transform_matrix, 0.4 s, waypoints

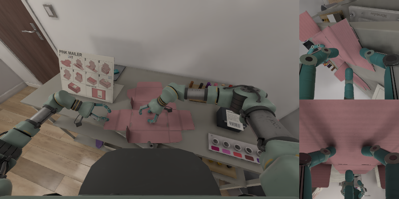R 489 21 27, 2 53 -85, -87 43 25, 58, tips 0 -37 146, 32 17 145, -33 19 146. L 472 260 37, 1 -76 -65, 1 65 -76, 47, tips 0 32 147, 27 -16 147, -27 -16 147. Base. Head 0 49. Camera 99 2 616, 66 0 -75, 0 -100 0
right matrix: -0.497 -0.867 0.021 0.489 -0.731 0.432 0.528 0.021 -0.468 0.247 -0.849 0.027; gripper: 0.058; thumb: 0.000 -0.037 0.146; index: 0.032 0.017 0.145; middle: -0.033 0.019 0.146
left matrix: -1.000 0.006 0.013 0.472 -0.006 0.651 -0.759 0.260 -0.013 -0.759 -0.651 0.037; gripper: 0.047; thumb: 0.000 0.032 0.147; index: 0.027 -0.016 0.147; middle: -0.027 -0.016 0.147
base: 0.000 0.000 0.000
head: 0.003 0.851

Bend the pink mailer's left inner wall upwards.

right matrix: -0.500 -0.866 0.004 0.485 -0.731 0.425 0.534 0.020 -0.464 0.264 -0.846 0.008; gripper: 0.081; thumb: 0.000 -0.045 0.148; index: 0.060 0.020 0.149
left matrix: -1.000 -0.003 0.000 0.471 -0.002 0.648 -0.762 0.239 0.002 -0.762 -0.648 0.079; thumb: 0.000 0.029 0.147
base: -0.001 0.000 0.000
head: 0.015 0.849
